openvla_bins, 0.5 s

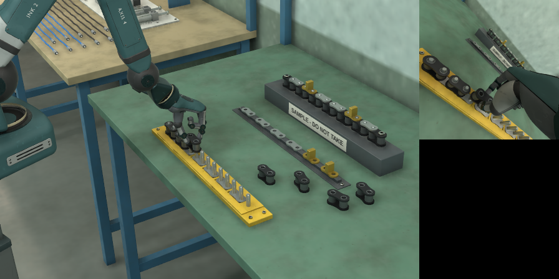R -43 -6 1776, 9 88 47, 89 -28 35, 11, tips 15 29 124, 16 66 125, 7 44 63. Base. Camera 950, -5 -86 -50

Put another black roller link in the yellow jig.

128 141 136 127 128 129 22 127 122 129 127 134 129 128 129 128 128 128 128
